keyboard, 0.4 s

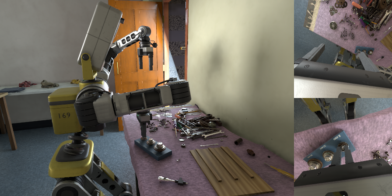R -33 418 861, 0 100 0, -24 0 97, 12. L -11 100 1111, 0 100 0, 50 0 -87, 110. Base. Camera 472, -1 25 97, 100 4 0

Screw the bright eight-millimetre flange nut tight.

R> e45 x12
